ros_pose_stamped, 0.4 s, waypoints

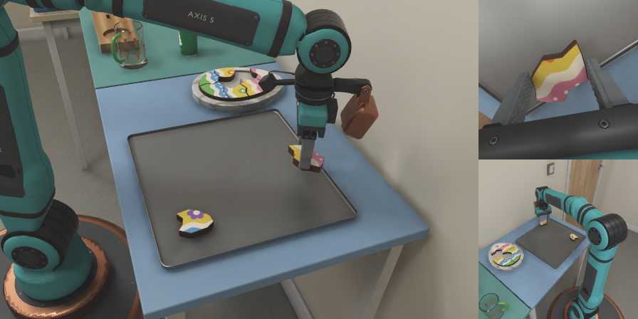R 577 -283 73, 0 0 -100, 53 85 0, 62. Camera 158 -808 589, 36 68 -64, 89 -45 3
pose: {position: {x: 0.5772, y: -0.2827, z: 0.0732}, orientation: {x: -0.276, y: -0.961, z: 0.001, w: 0.002}}
gripper: {position: 0.0622}

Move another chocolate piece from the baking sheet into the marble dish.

pose: {position: {x: 0.6065, y: -0.1148, z: 0.0745}, orientation: {x: -0.286, y: -0.958, z: -0.002, w: 0.002}}
gripper: {position: 0.0584}
